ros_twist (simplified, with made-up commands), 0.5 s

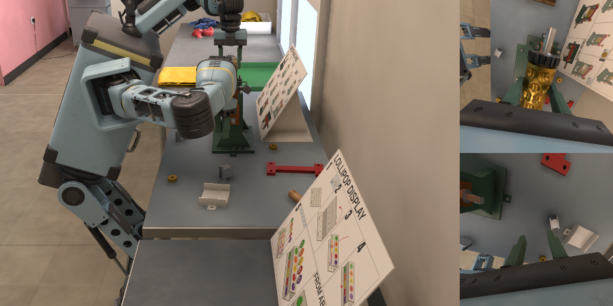R 357 -246 138, 0 -1 -100, 35 -94 1, 42. L 425 -16 285, -1 0 -100, 99 -17 -1, 50. Base. Camera 141 -1623 762, 15 88 -45, 98 -17 0

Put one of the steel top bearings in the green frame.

right_twist: {linear: {x: 0.005, y: -0.099, z: -0.094}, angular: {x: 0.00, y: 0.00, z: 0.00}}
right_gripper: {position: 0.042}
left_twist: {linear: {x: 0.008, y: -0.025, z: -0.047}, angular: {x: 0.00, y: -0.02, z: 0.00}}
left_gripper: {position: 0.041}
cmd_vel: {linear: {x: 0.000, y: 0.000}, angular: {z: 0.000}}
